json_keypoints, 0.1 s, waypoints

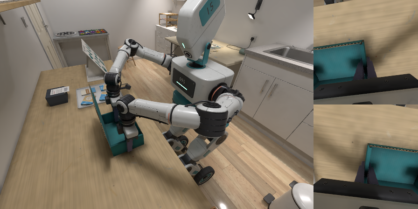R 521 -106 819, 9 0 -100, 0 100 0, 9. L 516 124 819, 9 0 -100, -1 100 0, 9. Base. Camera 579 553 1404, -35 -71 -61, -89 45 0
{"right": {"points": [509.6, -105.8, 938.5, 520.8, -120.9, 819.1, 520.9, -91.5, 819.0]}, "left": {"points": [504.7, 123.4, 938.9, 515.4, 138.3, 819.4, 515.6, 109.2, 819.3]}, "base": [0.0, 0.0, 0.000]}

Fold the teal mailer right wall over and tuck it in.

{"right": {"points": [509.5, -105.6, 939.6, 519.9, -119.0, 820.1, 520.2, -92.6, 820.1]}, "left": {"points": [504.6, 121.9, 939.4, 514.9, 134.7, 819.8, 515.1, 109.0, 819.8]}}
